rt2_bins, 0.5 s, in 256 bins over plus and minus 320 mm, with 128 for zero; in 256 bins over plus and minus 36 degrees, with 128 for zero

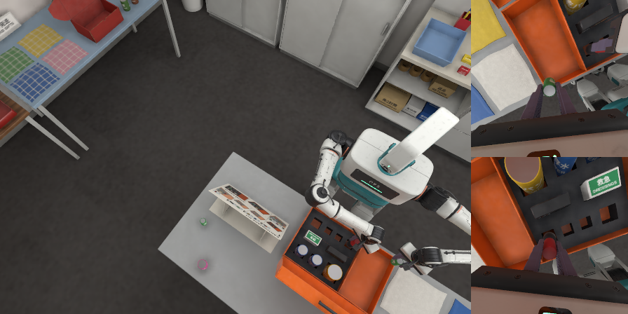R 330 112 118, 0 0 -100, -49 -87 0, 29. L 311 300 198, 0 0 -100, -32 -95 0, 32. Base. Camera 836 -236 1675, -32 -25 -92, -59 81 -2

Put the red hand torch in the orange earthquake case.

0 128 128 124 128 128 128 255 128 128 128 128 128 128 255 128 128 128
